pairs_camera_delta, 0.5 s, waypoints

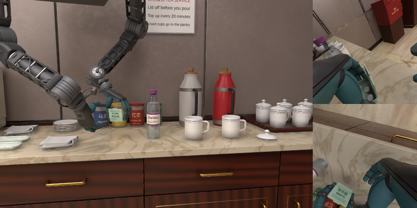R -233 44 1008, 25 -8 97, 0 100 9, 66, tips 14 6 125, 21 87 126, 4 88 125, -12 88 122. L -175 60 1109, 2 100 -1, -97 2 23, 55, tips 16 -12 124, 20 -81 125, 4 -81 125, -13 -81 121. Base. Camera 317, 0 -99 -14

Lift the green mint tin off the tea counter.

R: position x=+8 y=+2 z=+28 rotation rx=+3.2 ry=+1.2 rz=+0.2 grip=+1 thumb thumb_x=+0 thumb_y=+0 thumb_z=+0 index index_x=+0 index_y=+0 index_z=+0 middle middle_x=+0 middle_y=+0 middle_z=+0 ring ring_x=+0 ring_y=+0 ring_z=+0 | L: position x=-36 y=-33 z=-20 rotation rx=+0.1 ry=+2.9 rz=+0.4 grip=-15 thumb thumb_x=+1 thumb_y=-23 thumb_z=-4 index index_x=+0 index_y=+15 index_z=-2 middle middle_x=+0 middle_y=+7 middle_z=-1 ring ring_x=+0 ring_y=+2 ring_z=+0 | base forward=+0 left=+0 turn_left=+0.0
